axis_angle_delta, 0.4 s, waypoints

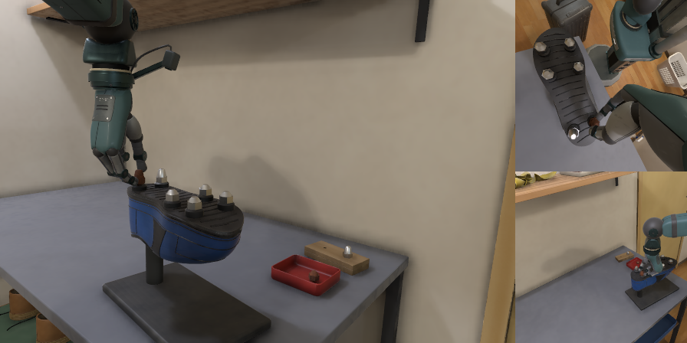R 341 422 215, 45 40 -80, -60 -53 -60, 6, tips 15 32 124, 16 61 125, 6 44 66. Base. Camera 209 -186 328, 51 84 -17, 86 -51 4

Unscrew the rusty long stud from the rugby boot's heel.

position: 0.1 -0.1 -0.1; rotation: 0.00 0.00 1.00 5.5; gripper: 0.0; thumb: 0.3 2.4 -0.9; index: 0.4 -2.1 -0.8; middle: 0.0 0.1 -0.3
base: 0.0 0.0 0.0
